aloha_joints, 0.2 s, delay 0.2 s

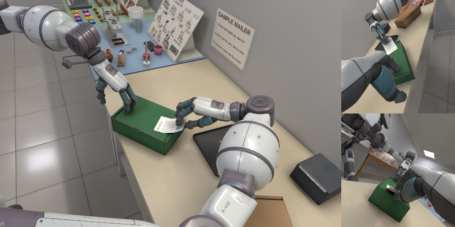R joints 108 46 -69 70 149 -97 -89, 743 -221 109, -27 52 -81, -38 72 58, 3, tips 21 51 153, 30 73 155, 6 76 154. L joints 126 47 -86 123 83 -62 16, 625 25 99, -3 8 -100, -47 88 8, 78, tips 21 -9 153, 30 -107 154, 6 -107 154. Torso joints 276. Base. Camera 285 -591 690, 53 51 -68, 73 -68 6
[2.197, 0.822, -1.502, 2.140, 1.446, -1.083, 0.271, 0.65, 0.021, -0.009, 0.153, 0.030, -0.107, 0.154, 0.006, -0.107, 0.154, 1.893, 0.811, -1.206, 1.224, 2.599, -1.692, -1.561, 0.02, 0.021, 0.051, 0.153, 0.030, 0.073, 0.155, 0.006, 0.076, 0.154, 0.276, 0.000, 0.000, 0.000]

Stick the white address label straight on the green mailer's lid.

[2.195, 0.814, -1.508, 2.129, 1.455, -1.093, 0.265, 0.67, 0.021, -0.009, 0.153, 0.029, -0.107, 0.154, 0.005, -0.112, 0.156, 1.930, 0.818, -1.215, 1.257, 2.625, -1.675, -1.519, 0.00, 0.021, 0.052, 0.153, 0.030, 0.075, 0.154, 0.006, 0.068, 0.154, 0.277, 0.000, 0.000, 0.000]
